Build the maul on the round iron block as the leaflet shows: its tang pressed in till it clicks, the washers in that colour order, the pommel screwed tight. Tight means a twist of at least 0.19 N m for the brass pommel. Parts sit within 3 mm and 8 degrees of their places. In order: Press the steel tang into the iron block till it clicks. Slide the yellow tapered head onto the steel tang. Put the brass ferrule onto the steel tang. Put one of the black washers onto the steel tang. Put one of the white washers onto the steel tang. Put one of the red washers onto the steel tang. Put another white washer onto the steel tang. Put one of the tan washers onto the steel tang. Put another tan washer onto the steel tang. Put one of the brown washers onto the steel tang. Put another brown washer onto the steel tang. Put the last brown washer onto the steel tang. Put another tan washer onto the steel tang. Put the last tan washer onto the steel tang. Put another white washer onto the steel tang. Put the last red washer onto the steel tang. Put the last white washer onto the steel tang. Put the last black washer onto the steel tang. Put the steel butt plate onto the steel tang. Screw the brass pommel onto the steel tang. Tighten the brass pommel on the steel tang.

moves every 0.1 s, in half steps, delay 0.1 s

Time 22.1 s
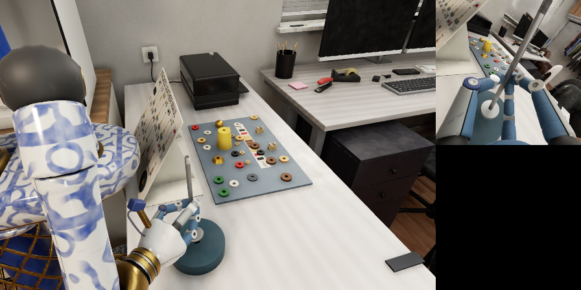C535 R486613349545507589589503455003t500485646i506503646m496504644e444535329

R507518502517502504500t498530480e490540476
R505518503513502503500t498530480e493536481
R502516501t498530480i475479477m528480471e492522486
Rt498530480
R498502501500500500500t498530480
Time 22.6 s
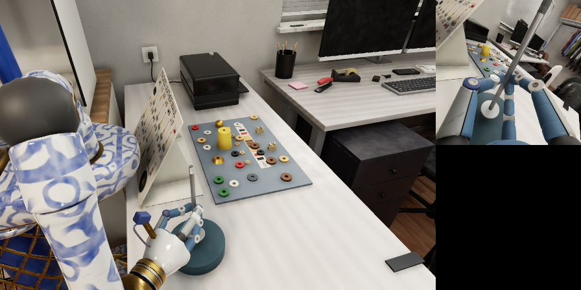C535 R487617350545500589589509455003t500485646i506503646m496504644e442542325

Rt498530480
Rt498530480
Rt498530480i476480477
R500500500504500499500t498530480m528479470
R500502500505500497500t498530480
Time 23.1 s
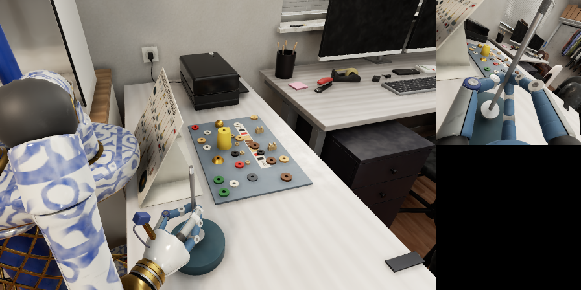C535 R486617350545500589589509455003t500485646i506503646m496504644e442542325

Rt498530480
R498502501502500499500t498530480i476480478
R498504501t498530480
R500506500t498530480
R500504500t498530480
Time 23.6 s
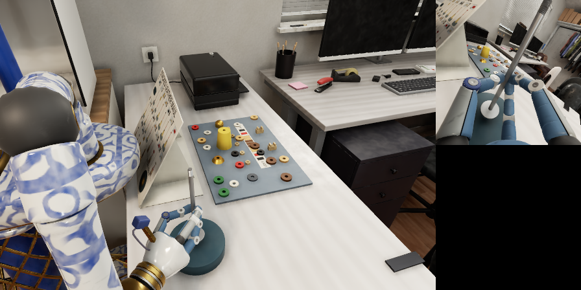C535 R486618349545497589589509455003t500485646i506503646m496504644e442545324

R500504500t499530480
R500506500t499530480m528478469
R500508500t499530480i476481479
R500510500t499530480
R500510500t499530480
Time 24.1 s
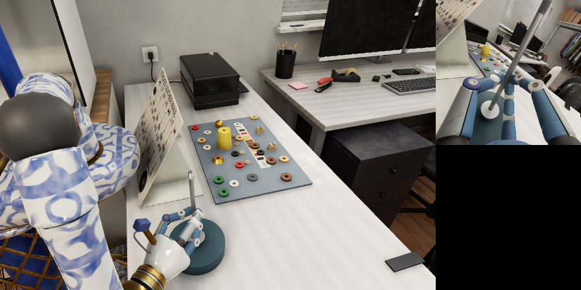C535 R486620349545497589589509455003t500485646i506503646m496504644e442547323

R500508500t499530480
R500508500t499530480
R500508500t499530480i477481479
R500508500t499530480
R500498500t499530480m527478469
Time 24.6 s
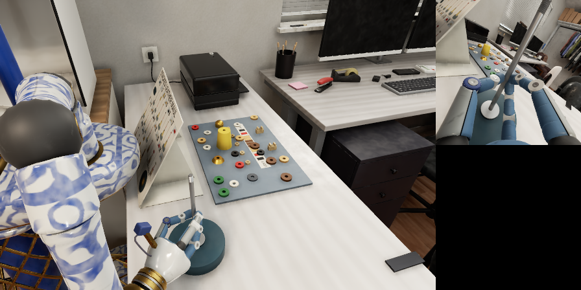C535 R486622349545496589589509455003t500484646i507503646m497504644e442549323

Rt499530480
Rt499530480i476482479
hold
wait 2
R500504500
R500508500
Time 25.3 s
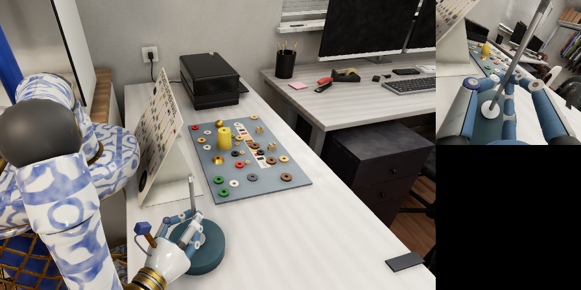C535 R486622349545497589589509455003t500485646i507503646m497504644e442549323

R500510500t499530480i476483480m526477469
R500512500
R500514500
R500516500
R500514500t499531479i472484478m521478473
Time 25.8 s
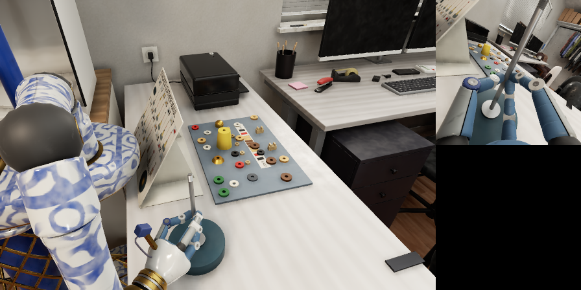C535 R486623349545496589589509455004t500484646i510502647m501503641e442550323

R501512502
R501512502t500529482i463483467m522484478
hold
R501504502
R501496502
R501492502
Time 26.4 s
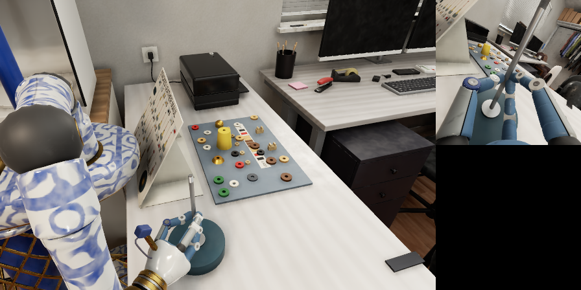C535 R486623349545496589589510455004t500484646i510502647m502503642e442550323

R501488502
Rm523483476
hold
hold
Rt500495498i497500496m490502503
Rt500479504i506506500m488504504
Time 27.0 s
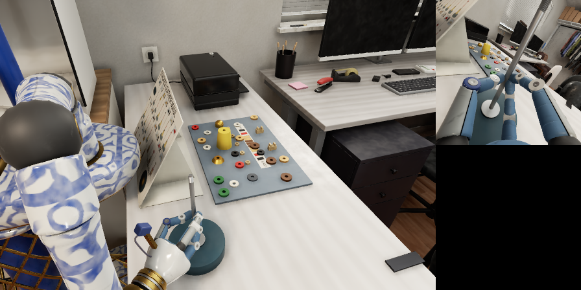C535 R486623349545497589589509455003t500484646i509503647m500503642e442549323

Rt500473505m487505504
Rt500473503m486506504
Rt500472500m485505504
Rt500472497m493502501
Rt500479498m501499500
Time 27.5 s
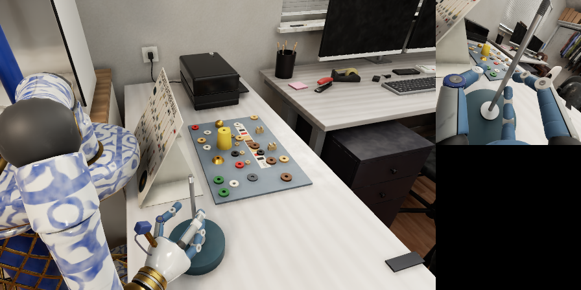C535 R486622350545497589589509455052t500439649i514509647m479511648e442548323

Rt500485498m506498499
Rt500490498
Rt500492498
hold
hold
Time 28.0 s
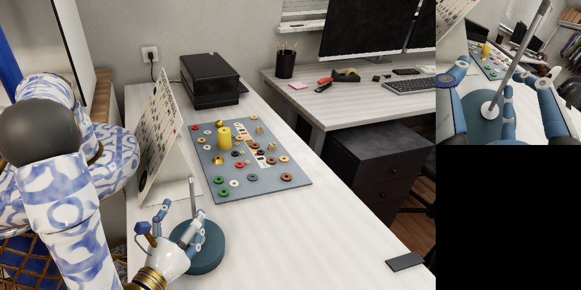C535 R486622350545497589589509455060t500422646i515509647m485509647e442548323

Rt500499500
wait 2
R498502501
hold
R500500500
hold
R501500498
R501500481e487508491
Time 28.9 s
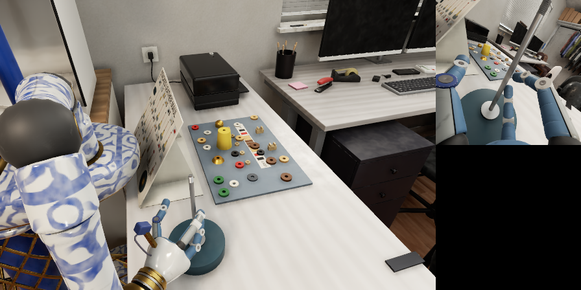C535 R486622350545497589589509455060t500420646i515509647m485509647e442549323

R504498460e475516482
R514494436e467528476
R528490425498500501500e472534478
R549486434492500502500
R570482453484502502500
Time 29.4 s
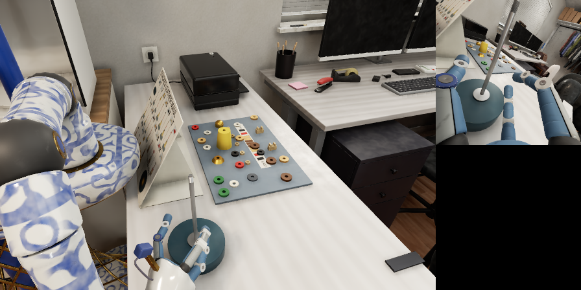C535 R490621336544498590589509456060t500420646i515509647m485509647e436554319

R592482487474502505500
R602482517469500506500
R600480542465500507500
R592478559465498507500
R570476579465494509500
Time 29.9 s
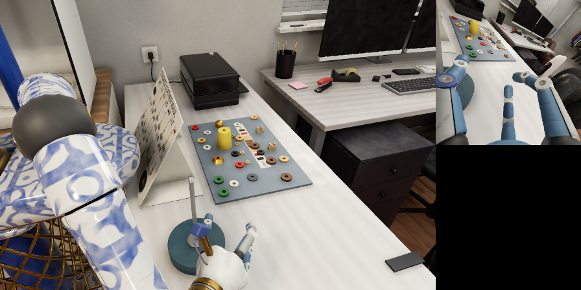C535 R514617337543522588590502456060t500420646i515509647m485509647e446548326

R550476597468490510500
R530476606470488510500
R514480610474488511500
R504484612478490510500
R500488612479490507500
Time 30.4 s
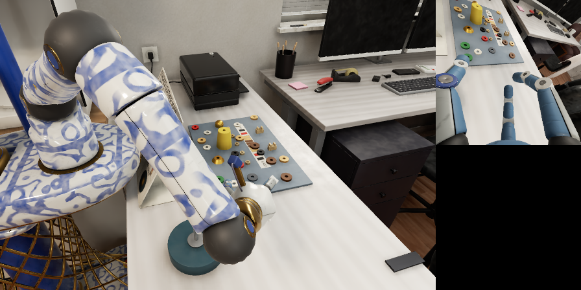C535 R524612363532548582593500464060t500420646i515509647m485509647e454527344

R494494611485486504500
R487500611490482503500
R483504610492482502500
R481504608492482502500
R479504611494484502500
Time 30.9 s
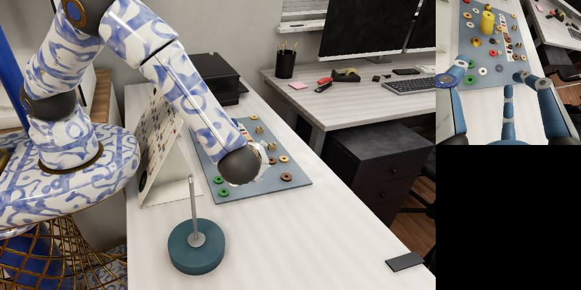C535 R521612393520558579597499476060t500420646i515509647m485509647e456515359

R479506609494484502500
R479506609494484502500
R481506608494486502500
R481504608494486502500e512490555
R479504609494484500500e511492557
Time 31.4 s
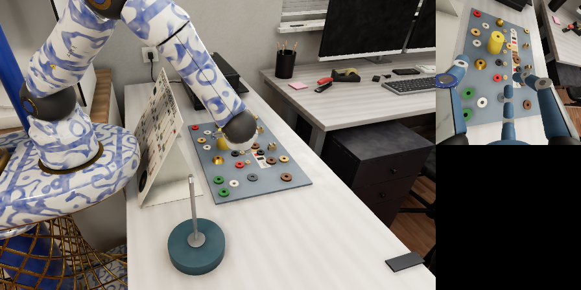C535 R515614422508562578600499490060t500420646i515509647m485509647e458511371

R479506611494484500500e512496555
R480508606494486502500
R483520593494488502500
R487534576496490499500
R494542547
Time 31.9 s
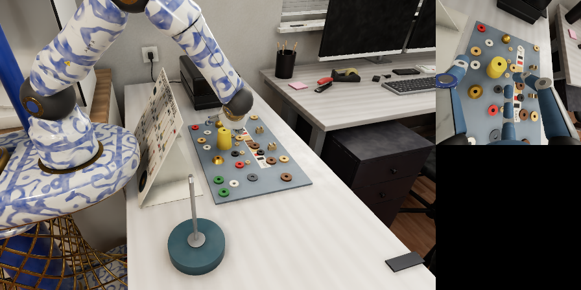C535 R510618449497567574600500504060t500420646i515509647m485509647e462510385

R497540521
R500524506
R498508501500500500500
hold
hold
